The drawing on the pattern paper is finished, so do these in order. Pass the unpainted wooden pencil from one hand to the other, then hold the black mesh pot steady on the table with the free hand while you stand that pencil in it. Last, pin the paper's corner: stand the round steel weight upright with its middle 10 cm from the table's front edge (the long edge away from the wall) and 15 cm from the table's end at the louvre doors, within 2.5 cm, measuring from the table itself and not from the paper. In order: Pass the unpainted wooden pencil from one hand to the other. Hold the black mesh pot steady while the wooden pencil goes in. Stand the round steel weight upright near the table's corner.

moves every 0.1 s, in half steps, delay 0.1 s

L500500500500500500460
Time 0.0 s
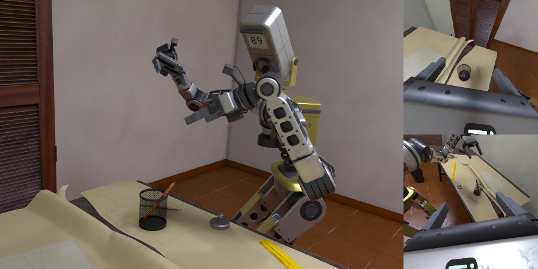C514 R473545635523537410418458462110e497579714 L500559517420552531542512590110e582591502

L497504505500498497460
L491512515501496494460
L480528526501490489470
L469546538500484482500
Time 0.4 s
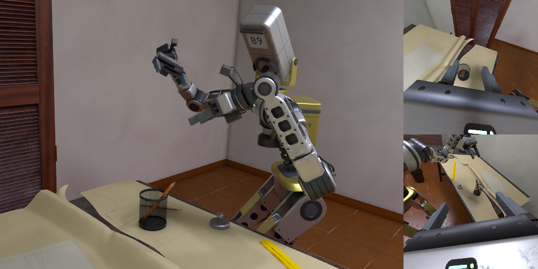C514 R473545635523537410418458462110e497579714 L499560519421554529541511591040e582591502

L459564541501482479500
L453580534501484479500
L452590526500484482500
L452596521499486483500
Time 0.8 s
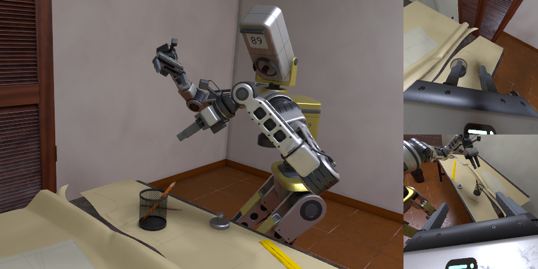C514 R473545635523537410418458462110e497579714 L489576527428566519530505595040e583586500

L457598520500488484500
L465600521500490487500
L482598528500490490500e494468492
L496596537501490492500
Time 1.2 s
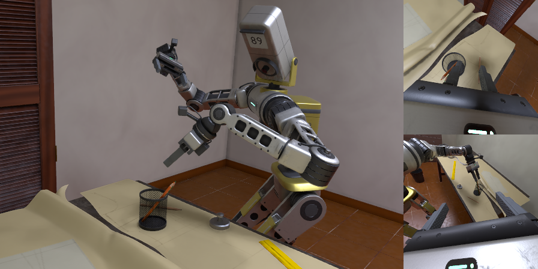C514 R473545635523537410418458462110e497579714 L482595531433573514523502597040e581579498

L511592545501492492500
L525588549501494492500
L529578548501494492500
L524562539501494494500
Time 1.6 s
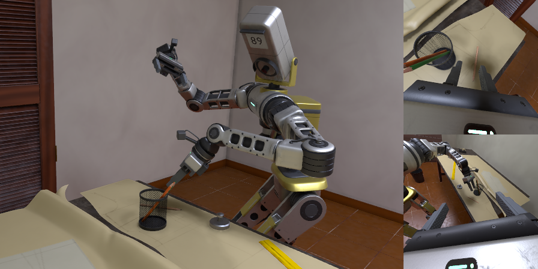C514 R473545635523537410418458462110e497579714 L484617542438578510516501599040e579573497

L516542526501496494500
L509520514
L502508506
L501502502
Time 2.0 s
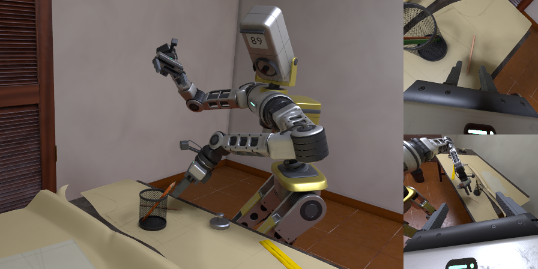C514 R473545635523537410418458462110e497579714 L487625547440580508514500599040e573564496

hold
hold
L499502498
L494510499
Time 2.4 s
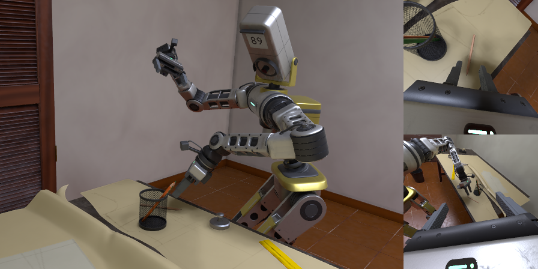C514 R473545635523537410418458462110e497579714 L488625547440580508514500599040e572564496

L492522499
L486538499
L483548501
L485544504
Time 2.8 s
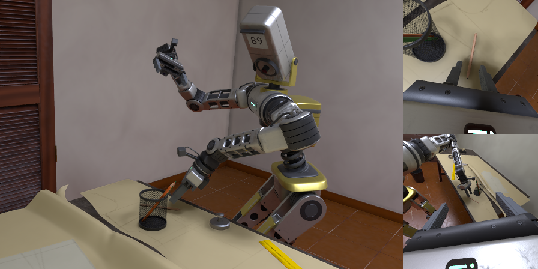C514 R473545635523537410418458462110e497579714 L485631547441580508514500599040e565556496

L493534504
L496520501
L497510500
hold
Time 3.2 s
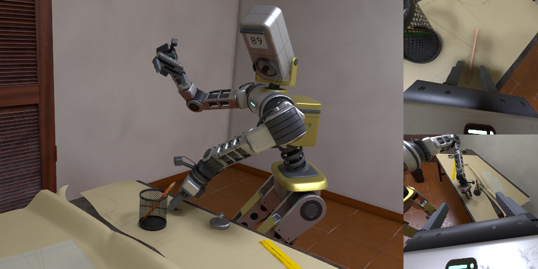C514 R473545635523537410418458462110e497579714 L483638547440580508514500599040e557554498

hold
hold
hold
R500500500500500500460 L502500499500500500466
R500500500500500500460
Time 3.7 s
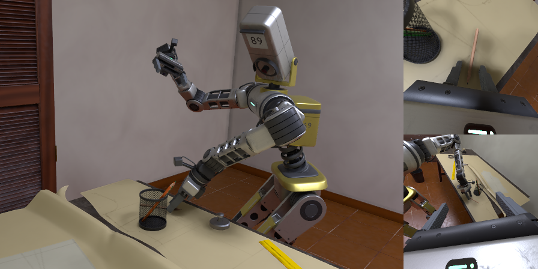C514 R473545635523537410418458462110e497579714 L483638547440580508514500599037e556554498

R500500500500500500460 L500500500
R500500500500500500466
hold
hold
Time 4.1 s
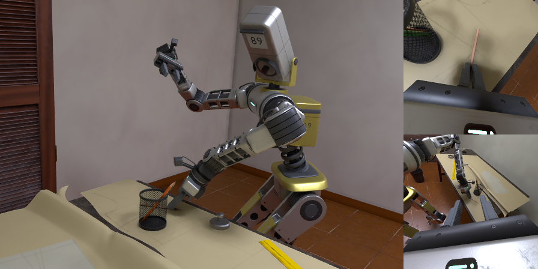C514 R473545635523537410418458462042e497579714 L483638547440580508514500599007e557554498

R499502498500502497500 L500496500
R496504493501504494500 L501490502
R493510482504508489500 L502476499
R489516470506512482500 L500462497
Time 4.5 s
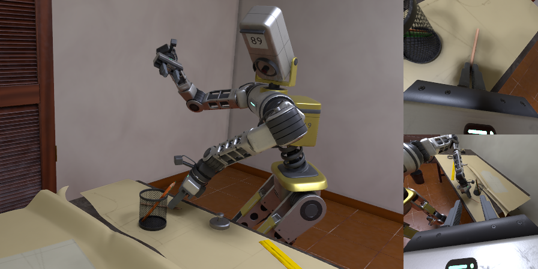C514 R473545635522537410417459463042e497580714 L484637547441580508514500599007e557554498

R485518463507516477500 L490454498501500502500
R481520458508520472500 L472450497502502506500
R482522456507520471500 L455444498505504509500
R482524456507520471500 L443438503504506512500
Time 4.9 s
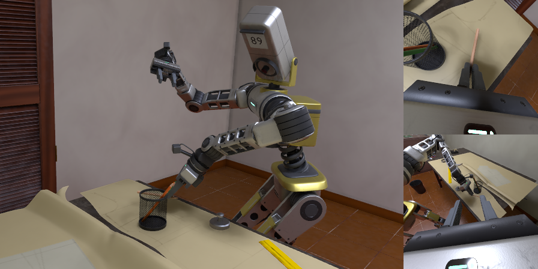C514 R469550626518538409406479473042e496580712 L480626547438578510515499599007e562552497

R482526456509520470500 L450432515507508515500
R482526456509520470500 L473426527508508516500
R483526457507522471500 L494428531507506515500
R484526459507522471500 L510442531504504512500
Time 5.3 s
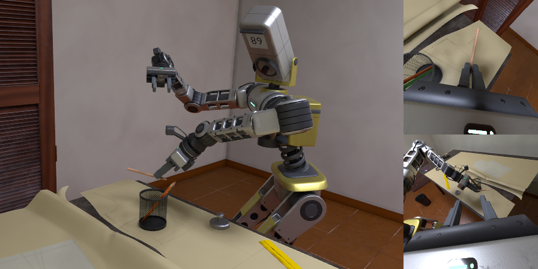C514 R466555617514540410401500485042e495580708 L471613550432571517520496598007e561548498

R486528460507520471500 L515462524504504507500
R486528460508520472500 L510482512
R483528460510520471500 L504494505
R483528460509520470500
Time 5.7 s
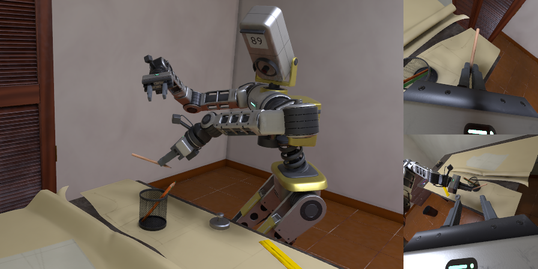C514 R462562607508544410403525503042e493579704 L474603555428567520523495597007e565550497

R487530459507520471500
R487530462507522471500
R488530463509522470500
R490530462509520470500
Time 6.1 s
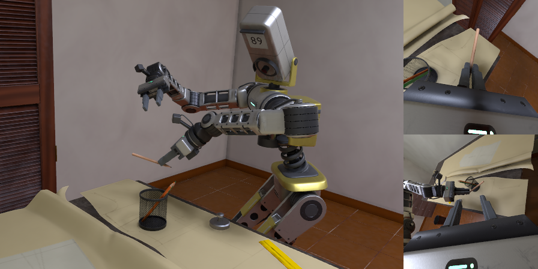C514 R459568598505548412413546520042e491579699 L474603555428567520523495597007e566550497

R492530462508520472500
R491530464508520472500
R491530464507520471500 L501500502
R491532464509520470500
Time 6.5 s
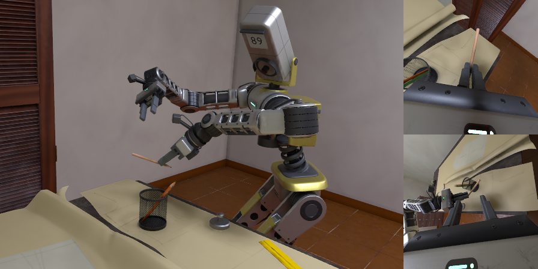C514 R457575590503553415430561535042e490578693 L474603555428567520523495597007e565550497

R494532464509520470500
R494530464507520471500
R494530464507522471500
R497530464510522471500
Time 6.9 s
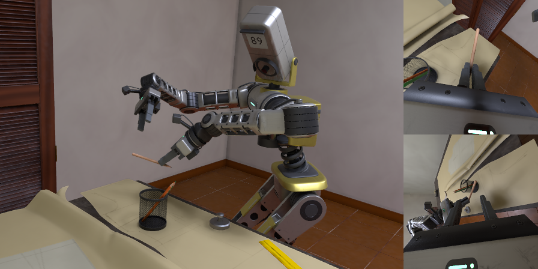C514 R456581583503556417449572547042e489577685 L474603555428567520523495597007e565550497

R499530464510520471500
R499530464507520471500
R499530464507520471500
R499530464508520472500
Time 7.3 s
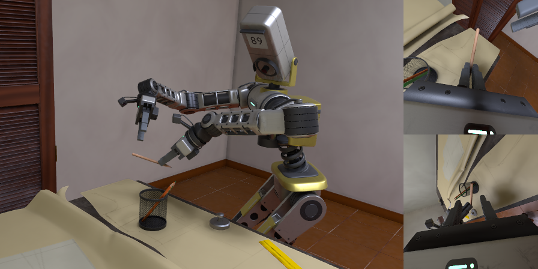C514 R455588574504561421477577559042e489576677 L474603555428567520523495597007e565550497

R499530464507516477500
R499530464505512481500
R501532463503508487500
R504532461502504496500
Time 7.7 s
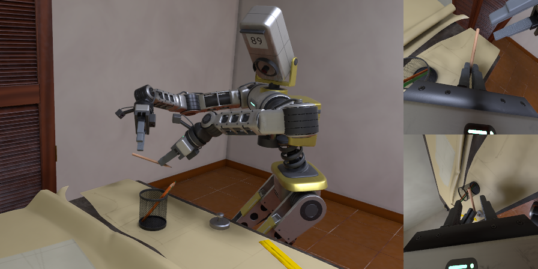C514 R455595566506564424497576564042e490576668 L474603555428567520523495597007e565550497

R504530463502502499500
R500526469
R499522477
R501514486
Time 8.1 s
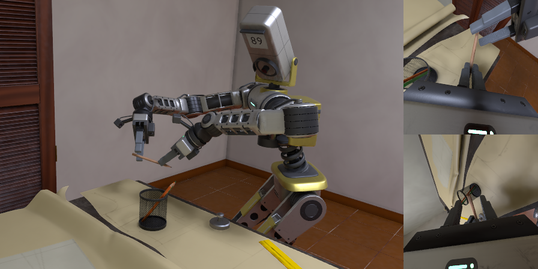C514 R456601558506565424499576565042e492577660 L474603555428567520523495597007e565550497

R502506493
hold
hold
hold
R498500501500500500464
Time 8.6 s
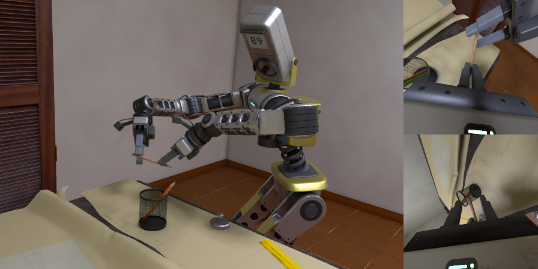C514 R456603557506565424499576565042e493577658 L474603555428567520523495597007e565550497

hold
hold
hold
hold
R500500500500500500497
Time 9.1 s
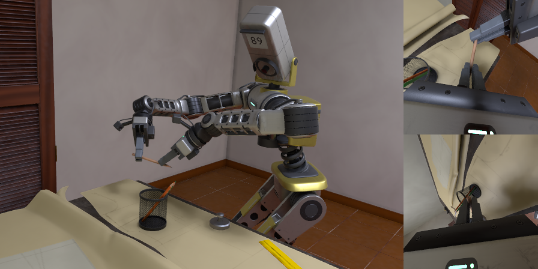C514 R456603557506565424499576565007e493577658 L474603555428567520523495597007e566550497

hold
hold
L500500500500500500540
L500500500500500500540
L500500500500500500540
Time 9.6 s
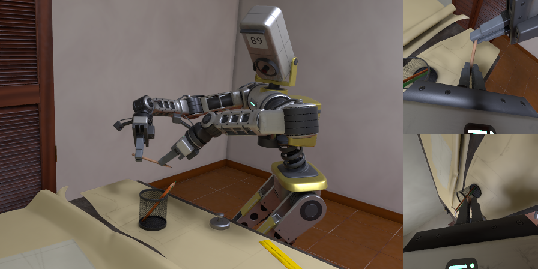C514 R456603557506565424500576565006e493577658 L474603555428567520523495597016e566550497

L500500500500500500540
L500500500500500500540
L500500500500500500525
hold
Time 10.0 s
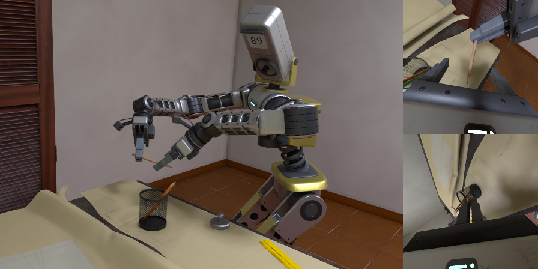C514 R456603557506565424499576565006e493577658 L474603555428567520523495597096e566550497

hold
L503496497
L512490496e519512498
L517480486500498500500e535546492
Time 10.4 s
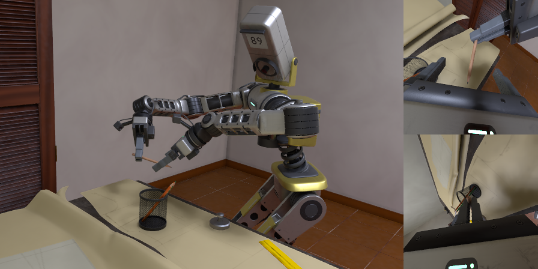C514 R456603557506565424499576565006e493577658 L474603555428567520523495597110e566550497

L518470478500498503500
L511468463499498506500
L494472443499496508500
L481482423500492513500e529592520
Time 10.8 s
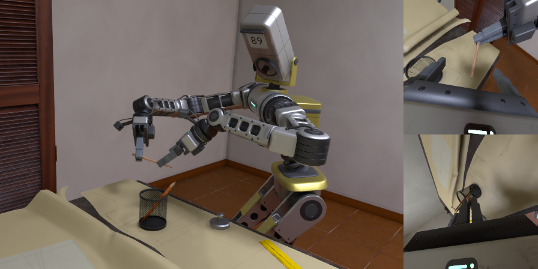C514 R456603557506565424499576565006e493577658 L477597550426565519522495598110e575571496

L479494411500488516500
R500498497500500503500 L488508409500486518500
R501498494498498507500 L503526412499486521500
R502494490499494514500 L521546424499484524500
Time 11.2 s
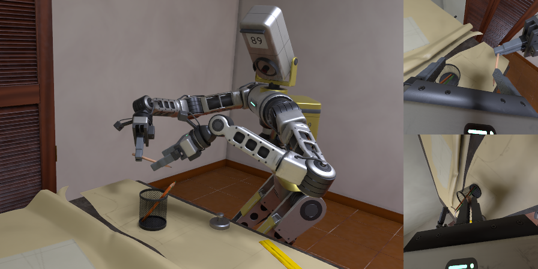C514 R456603557506565424499576565006e493577658 L474595534420558515516497599110e582590502

R506492485498492523500 L532562441497484525500
R508488481496490529500 L537570462497484525500e581568584
R506490479495490532500 L539572484499482524500
R507488477495488535500 L538564502499484524500
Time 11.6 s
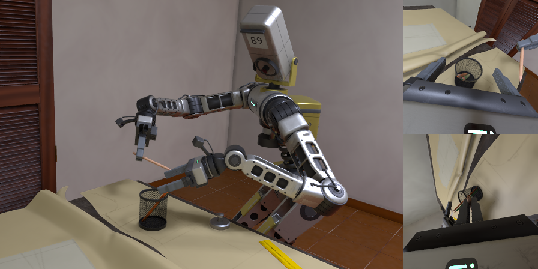C514 R456601554501564423486576563006e492577658 L479606519410542505505499600110e599609518

R507486474495488535500 L533548515499486521500
R510486474495488535500 L523530515499490514500
R510484474494488533500 L512516511501496507500
R511482476494488533500 L505508506501498504500
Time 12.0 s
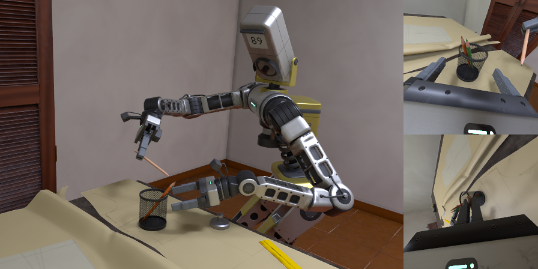C514 R458598548490559420458570557006e493577657 L487619520404526493493501600110e610617536

R513480474497488534500
R514476473495488535500
R516476472495488535500
R517478473495488535500
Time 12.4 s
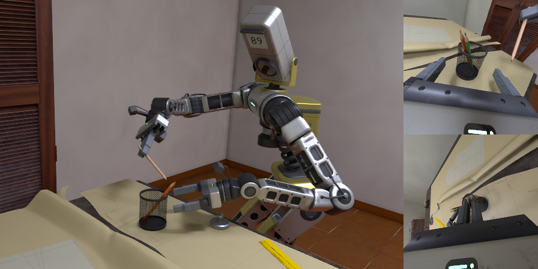C514 R461594543483553417436558550006e493575656 L488620521403524492492500600110e611618538

R517478473495488535500
R520476474494488533500
R523474474495488535500
R524474473497488534500
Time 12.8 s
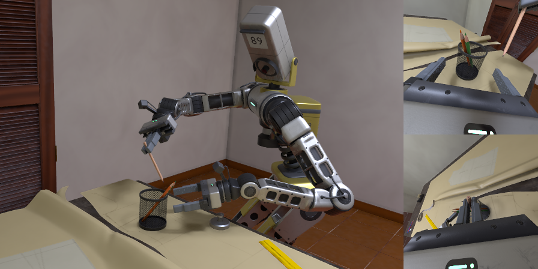C514 R465589537478544413419541541006e493574654 L487620521403524492492500600110e611618538

R524472473497488534500
R527472473495488535500
R528474474494488533500
R525476477496490529500
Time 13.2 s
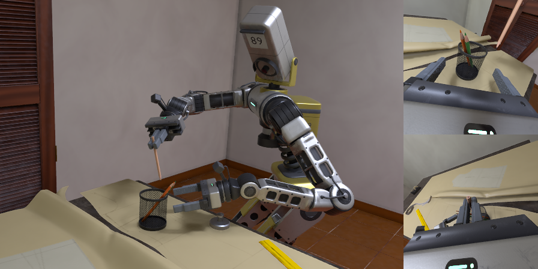C514 R470583532476537410408522534006e494572651 L487620521403524492492500600110e611618538

R518480480496492524500
R513486487497494518500
R508494494
R503498497500498503500
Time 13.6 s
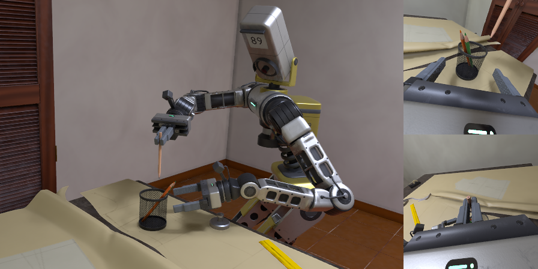C514 R475578527476528407403502526006e495571649 L487620521403524492492500600110e611618538

hold
hold
hold
L489504499
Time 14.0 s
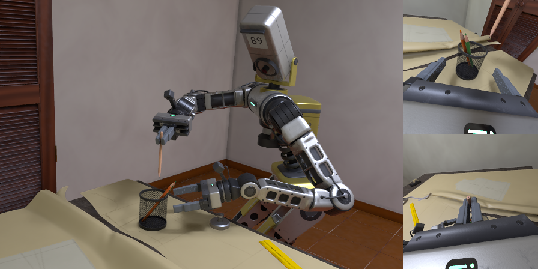C514 R475578526476528407403500525006e495571649 L487620521403524492492500600110e611618538

L477508498
L463516496
L451520496
L447520495
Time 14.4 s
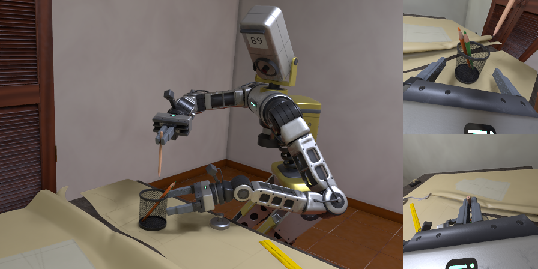C514 R475578526476528407403500525006e495571649 L483622521403524492492500600110e606621538

L449518495
L461514496e461510490
L470510498
L482506500
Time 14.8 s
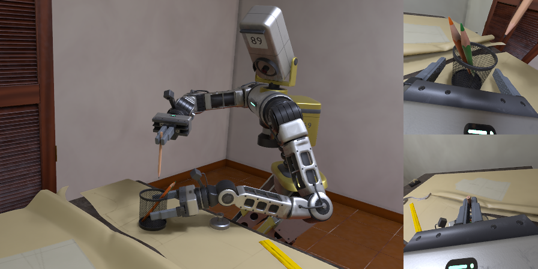C514 R475578526476528407403500525006e495571649 L471626519403524492492500600110e595625536

L489502499
hold
hold
hold
L500500500500500500466
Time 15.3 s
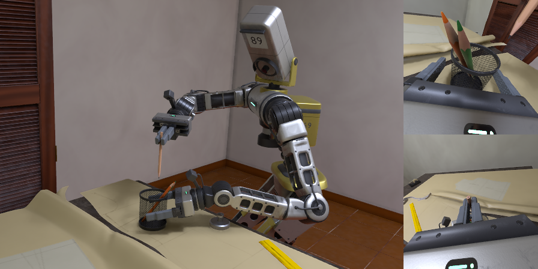C514 R475578526476528407403500525006e495571649 L469626519403524492492500600110e592626536

hold
hold
hold
hold
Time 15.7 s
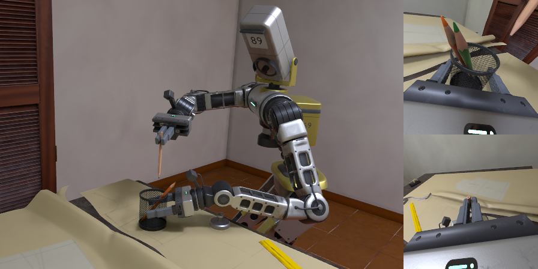C514 R475578526476528407403500525006e495571649 L469626519403524492492500600077e592626536

hold
R500508500498502501500
R501520502
R501536502
R500550500498502501500
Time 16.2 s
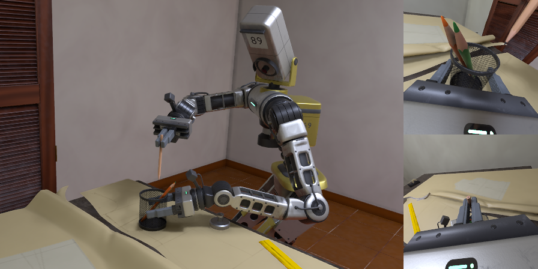C514 R475581526475527407403500526006e495573649 L469626519403524492492500600077e592626536

R499560498
R499566496
R498568494
R498568494
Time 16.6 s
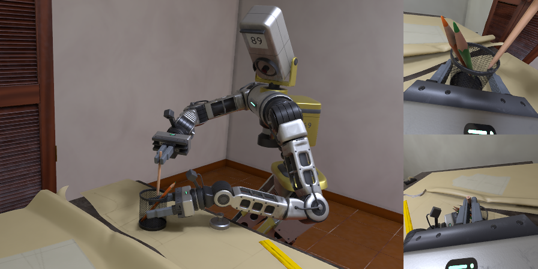C514 R475592526474526407404500527006e498582649 L469626519403524492492500600077e592626536

R499562496
R499554496
R499540496
R500528497
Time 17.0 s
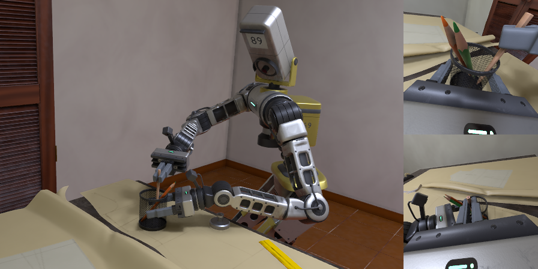C514 R475607525474526407404500527006e501590647 L469626519403524492492500600077e592626536

R500516500
R500508500
hold
hold
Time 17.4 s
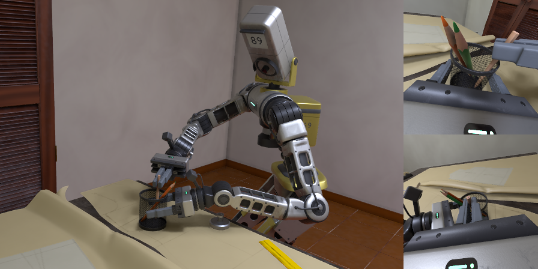C514 R475610524474526407404500527006e503592646 L469626519403524492492500600077e592626536

R500500500
hold
R500500500499500498524
hold
R500500500500500500500
hold
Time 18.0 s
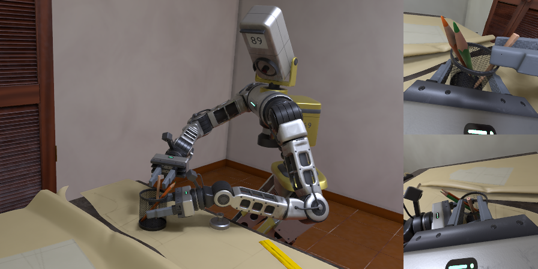C514 R475610524474526407404500527030e503592646 L469626519403524492492500600077e592626536

hold
R502496506
R503488513
R505480525e484500528
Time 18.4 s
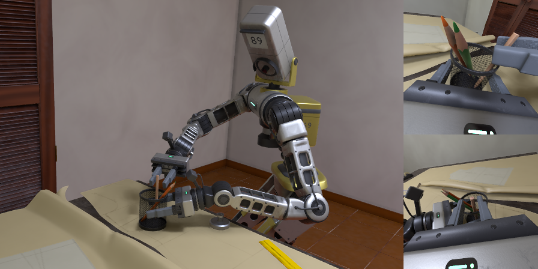C514 R475610525474526407404500527030e503593647 L469626519403524492492500600077e592626536

R508472535e480500539
R510468546e479502553
R510468556500498500500
R506472570500496503500
